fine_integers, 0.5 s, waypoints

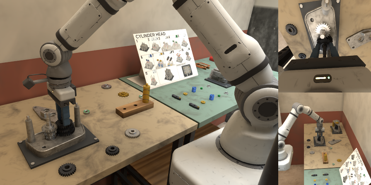R 476 384 85, 0 -1 -100, 100 6 0, 34. Base. Camera -183 575 496, 73 -54 -42, -58 -81 6
47615,38377,8462,21549,22811,-97,3355,0,0,0

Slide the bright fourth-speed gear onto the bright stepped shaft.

49247,37221,15462,21424,22969,-32,3355,4,1,0
